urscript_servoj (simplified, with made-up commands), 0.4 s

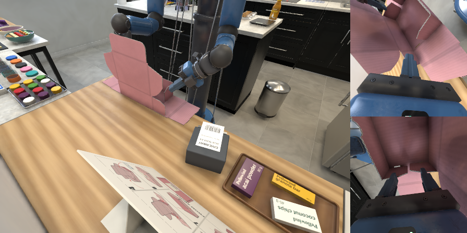R joints -17 2 105 0 -106 104, 426 -111 885, 1 0 -100, 100 4 1, 62. L joints 21 -9 109 48 -92 19, 435 173 918, 33 -66 -67, -42 53 -74, 0. Torso joints 749. Base. Camera 890 534 1293, -59 -44 -68, -62 79 2
right: servoj([-0.2916, 0.0264, 1.8363, 0.0012, -1.8556, 1.8186])
right: rq_move(87)
left: servoj([0.3589, -0.1521, 1.8941, 0.8327, -1.6066, 0.3352])
left: rq_move(255)
set_torso([0.749])
set_base([0.000, 0.000, 0.0000])

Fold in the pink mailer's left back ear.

right: servoj([-0.2898, 0.0238, 1.8150, 0.0014, -1.8384, 1.8210])
right: rq_move(86)
left: servoj([0.3957, 0.0853, 1.5694, 0.8392, -1.5698, 0.2407])
